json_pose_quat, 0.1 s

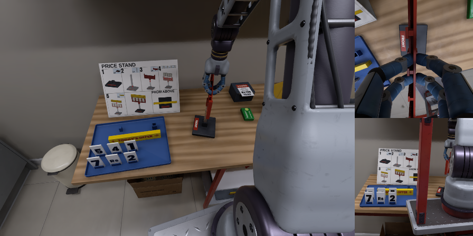R 725 -145 1063, 0 0 -100, -44 -90 -1, 0, tips 18 -5 146, 18 8 146, -18 7 146, -18 -6 146. Base. Head -17 47. Camera 213 167 1505, 65 -19 -73, -29 -96 0
{"arm": {"position": [0.725, -0.145, 1.063], "rotation": [0.002, -0.974, 0.226, -0.002], "gripper": 0.000, "thumb": [0.018, -0.005, 0.146], "index": [0.018, 0.008, 0.146], "middle": [-0.018, 0.007, 0.146], "ring": [-0.018, -0.006, 0.146]}, "base": [0.000, 0.000, 0.000], "head": [-0.289, 0.825]}

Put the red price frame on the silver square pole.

{"arm": {"position": [0.725, -0.144, 1.058], "thumb": [0.018, 0.020, 0.129], "index": [0.018, -0.029, 0.119], "middle": [-0.018, -0.029, 0.120], "ring": [-0.018, 0.030, 0.120]}}
